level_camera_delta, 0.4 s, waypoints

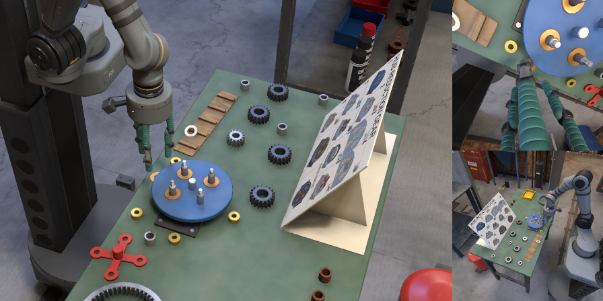R -137 1065 1078, 0 100 0, 77 0 -64, 57. Base. Camera 1135, 2 70 72, 100 -3 0

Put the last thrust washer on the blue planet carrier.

R496558501501496500500 B500500500
